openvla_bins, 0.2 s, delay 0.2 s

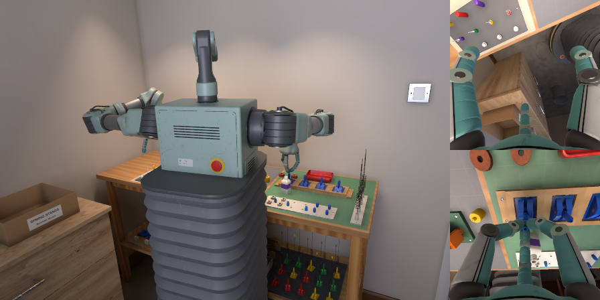R 322 98 1531, 4 95 30, 47 24 -85, 5, tips 0 -10 146, 10 6 146, -9 5 146. L -318 -18 1486, 5 95 29, 93 7 -37, 142, tips 0 82 147, 71 -41 147, -71 -41 147. Base. Camera 1446, -5 -95 -30

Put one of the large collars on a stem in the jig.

128 131 129 128 128 128 0 128 128 128 128 128 128 128 128 128 128 128 128 128 128 128 255 128 128 128 128 128 128 128 128 128 128 128 128
